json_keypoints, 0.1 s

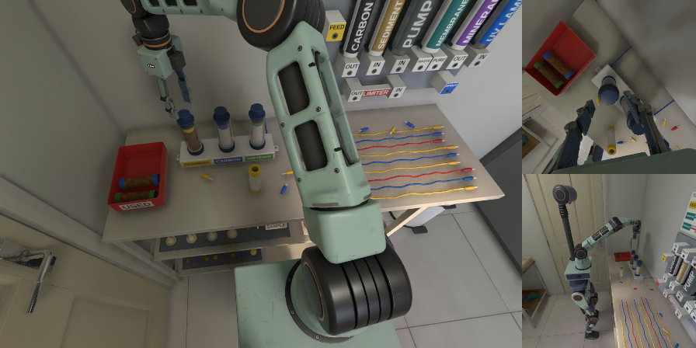R 583 291 255, 0 0 -100, 88 -47 0, 65. Base. Head -8 57. Camera -11 126 743, 54 -7 -84, -13 -99 0
{"arm": {"points": [582.8, 290.8, 374.5, 545.0, 311.0, 254.6, 620.2, 270.5, 254.5]}, "base": [0.0, 0.0, 0.000], "head": [-0.131, 0.994]}

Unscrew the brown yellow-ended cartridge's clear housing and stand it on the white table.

{"arm": {"points": [582.8, 291.0, 367.5, 545.0, 311.0, 247.6, 620.3, 270.5, 247.5]}, "base": [0.1, 0.2, 0.000]}
